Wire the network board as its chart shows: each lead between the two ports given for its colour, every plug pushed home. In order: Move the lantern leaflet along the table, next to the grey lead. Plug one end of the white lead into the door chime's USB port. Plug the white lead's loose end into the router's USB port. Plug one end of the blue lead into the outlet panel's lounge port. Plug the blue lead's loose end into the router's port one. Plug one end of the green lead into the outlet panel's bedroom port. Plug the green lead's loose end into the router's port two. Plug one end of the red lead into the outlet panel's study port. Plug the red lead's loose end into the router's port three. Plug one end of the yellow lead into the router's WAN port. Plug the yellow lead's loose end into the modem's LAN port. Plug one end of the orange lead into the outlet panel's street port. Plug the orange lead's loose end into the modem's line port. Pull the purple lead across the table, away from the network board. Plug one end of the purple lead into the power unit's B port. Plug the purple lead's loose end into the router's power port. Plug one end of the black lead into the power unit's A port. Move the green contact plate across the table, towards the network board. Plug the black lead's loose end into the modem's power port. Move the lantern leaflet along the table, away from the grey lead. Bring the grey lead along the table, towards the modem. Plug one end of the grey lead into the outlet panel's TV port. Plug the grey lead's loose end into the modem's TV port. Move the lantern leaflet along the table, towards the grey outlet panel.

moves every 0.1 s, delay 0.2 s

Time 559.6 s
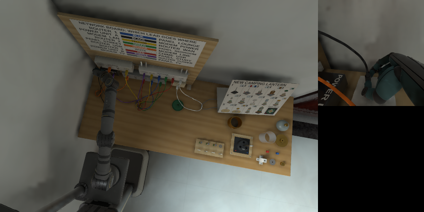C578 R409790373497570571403479516003t513526591i516545592m505538552e433753260

R500499503
R500499503
R500500503
R500500503
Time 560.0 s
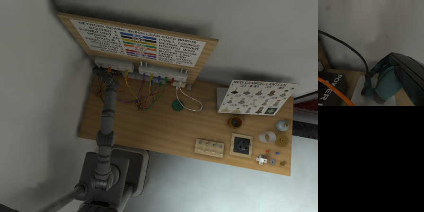C578 R409790374497570571403479516003t514525591i516545592m505538552e433754261

hold
hold
hold
hold
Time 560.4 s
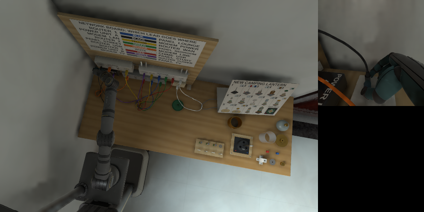C578 R409790374497570571403479516004t514525591i516545592m505538552e433755261

R499500501
R499500500t500515492i503488492
R499500498
R498500497
hold
